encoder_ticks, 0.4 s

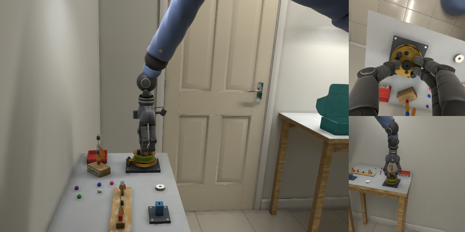R joints 116 21 141 92 29 22 69, 664 -731 83, 0 1 -100, 4 100 1, 31, tips 0 -28 177, 15 26 178, -15 26 178. Torso joints 814. Base. Camera 1007 336 505, -39 -89 -25, -92 39 5
3369,2284,3651,3097,2379,2298,2829,31,0,-28,177,15,26,178,-15,26,178,814,0,0,2048

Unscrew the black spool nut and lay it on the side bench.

3410,2329,3717,3104,2269,2317,3294,31,0,-28,177,15,26,178,-15,25,178,814,0,0,2048
